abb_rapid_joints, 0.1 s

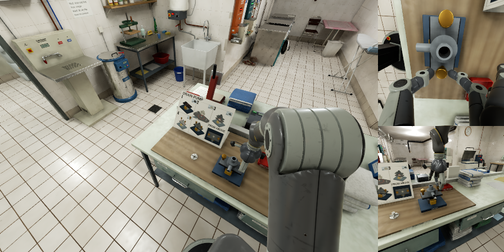R joints -51 33 -24 110 7 48 -8, 498 270 146, 0 0 -100, 98 21 0, 32, tips 0 -28 176, 30 125 157, 0 27 178, -30 125 157. Torso joints 884. Camera 0 214 874, 50 48 -72, 69 -72 0
MoveAbsJ [-51.0,33.0,-23.6,109.7,6.7,47.9,-8.3], vmax, fine, tool0;
g_MoveTo 32.2;
Set_thumb [0.0,-28.1,175.7];
Set_index [30.3,124.6,156.7];
Set_middle [0.0,27.4,178.1];
Set_ring [-30.3,124.9,156.6];
Set_torso [884.1];

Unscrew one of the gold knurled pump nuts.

MoveAbsJ [-50.5,33.4,-23.5,108.8,6.5,48.5,-8.8], vmax, fine, tool0;
g_MoveTo 30.9;
Set_thumb [0.0,-28.8,175.7];
Set_index [30.3,124.2,157.3];
Set_middle [0.0,25.1,177.5];
